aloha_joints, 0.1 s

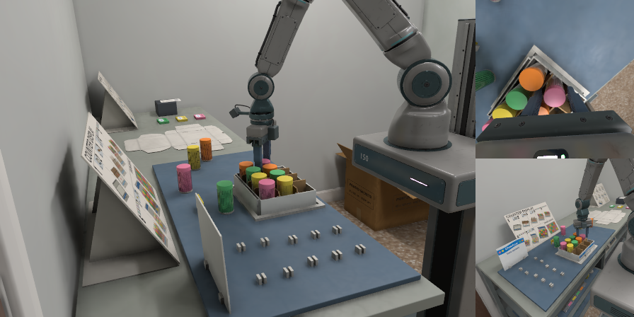R joints 36 32 8 124 -9 24 25, 418 -203 87, 0 0 -100, -72 -69 0, 50. Torso joints 614. Camera 827 777 467, -30 -90 -32, -94 34 -5
[0.630, 0.566, 0.132, 2.163, -0.164, 0.421, 0.436, 0.46, 0.614]

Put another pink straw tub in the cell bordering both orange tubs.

[0.630, 0.566, 0.132, 2.162, -0.164, 0.421, 0.436, 0.56, 0.614]
